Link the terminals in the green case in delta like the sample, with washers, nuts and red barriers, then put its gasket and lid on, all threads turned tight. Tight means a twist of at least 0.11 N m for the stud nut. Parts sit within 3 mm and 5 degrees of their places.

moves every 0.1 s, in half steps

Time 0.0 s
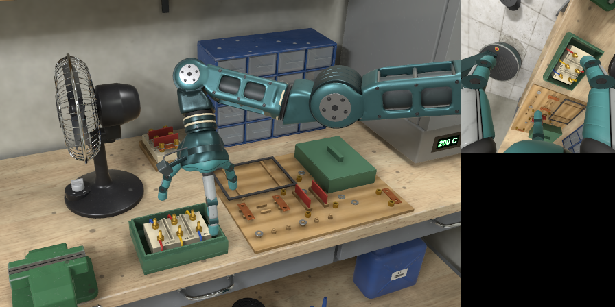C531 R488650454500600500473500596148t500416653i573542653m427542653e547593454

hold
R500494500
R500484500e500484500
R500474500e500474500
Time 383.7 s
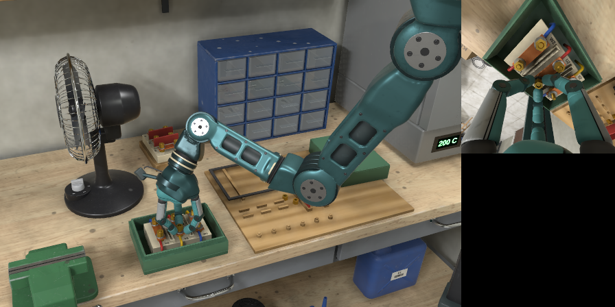C531 R473686478500600500570499572016t500484653i514508653m485509653e545643465

R498498502500382500500
R500498500498424500500t500504498i495497498m504498497
R498498500498478500500t500510496i489493494m511494493
R500500502500544500500t500513493i484490490m517490489
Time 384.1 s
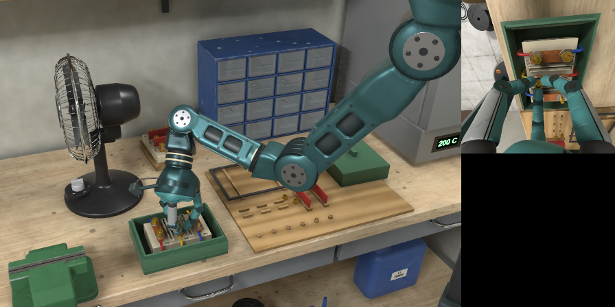C531 R473686478500600500523500597010t500488652i512507652m488507653e537638469

R500500502502594500500t500509496i487493493m514492492
R500498500502620500500t500509495
R500498500500626500500t500508496i490495495m511494494
R500498500500626502500t500503499i496498498m504498498
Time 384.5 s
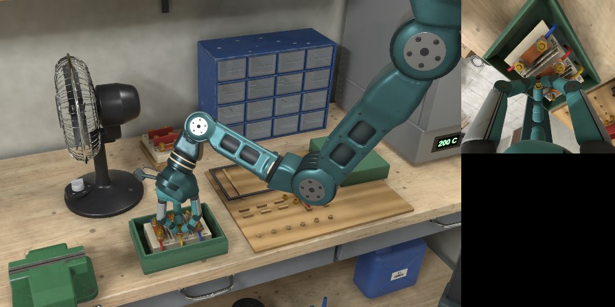C531 R473686478501600500583499556009t500488652i511507652m488507652e547644464

R500498500500610502500t500499500i500500499m499500500
R500498498500528502500t500499500i501500500m499501500
R500500498500444500500t500498500i501501500m499501500
R500500500500434500500t500498500i501501500m498501500
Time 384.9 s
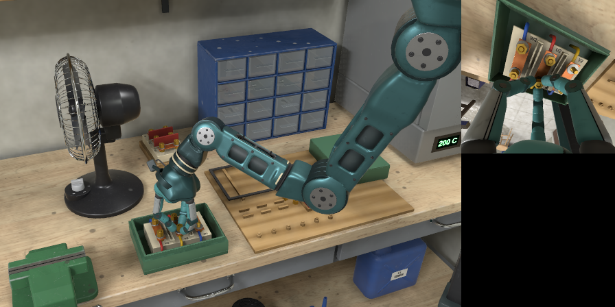C531 R473686478500600500594500533013t500486652i513508652m487508653e549645462

R498500502500468500500t500496499i503502499m496502499
R500500500500494500500m497502500
Rt500498500i501501500m498501500
R502500498500492500500t500498500i501501500
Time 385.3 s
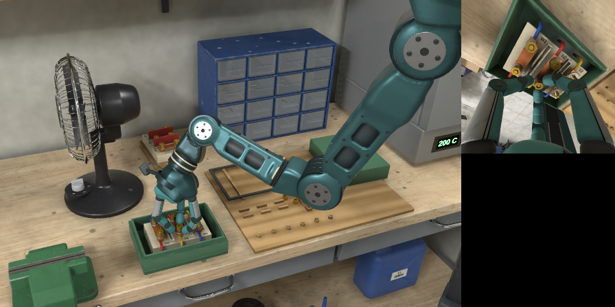C531 R473686478500600500589500546020t500482652i516509652m484509652e548645463

R502500500500452500500t500498501i501500501
R500502502500408500500t500501501i499499501m502499500
R498500502500382500500t500504501i497498501m504498500
R498500502500382500500t500505500i496498500
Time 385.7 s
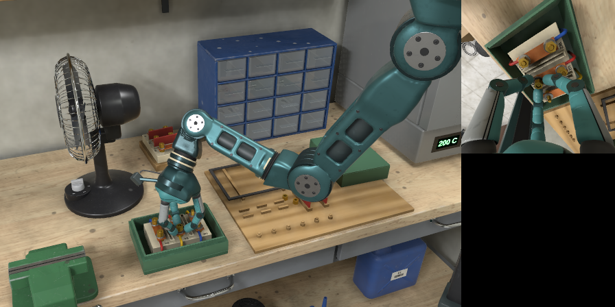C531 R473686478500600501552500585018t500483653i515509653m485509652e542641467

R498498500498424500500t500506500i495497500m504498500
R500498498498476500500t500505500i495497500m504498500
R500500500500544500500t500501500i495497500m501500500
R502500500502594500500t500503498i496498497m505497497
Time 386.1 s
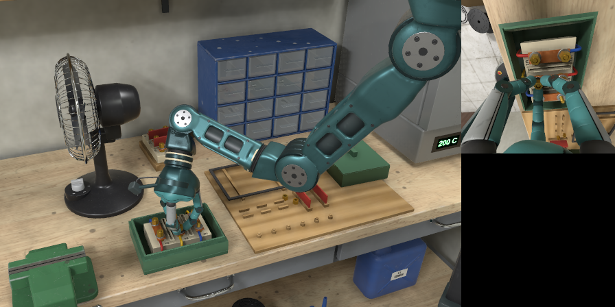C531 R473686478500600500532500595011t500487653i511507654m486508654e538639469

R502500500500622500500t500509495i490494493m511493493
R502500498500626500500i490494494m511494494
R500500498500626500500t500502499i497498499m503499499
R500498498500610502500t500498501i501500501m498501501
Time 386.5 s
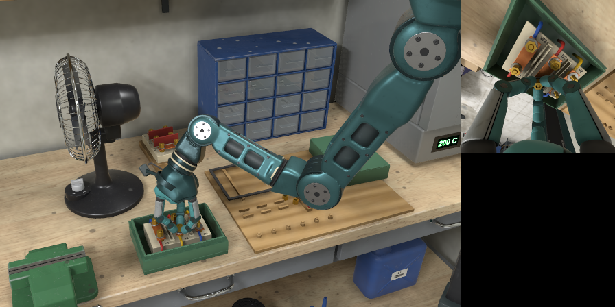C531 R473687478501600500593499537010t500487653i511506653m488507652e549645462

R500498498500528502500t500497501i501501501m497502501
R500500498502438500500t500497500i502501500
R500500500502386500500t500497500i502501500m497502500
R498500502500376500500t500505499i497498498m504498499
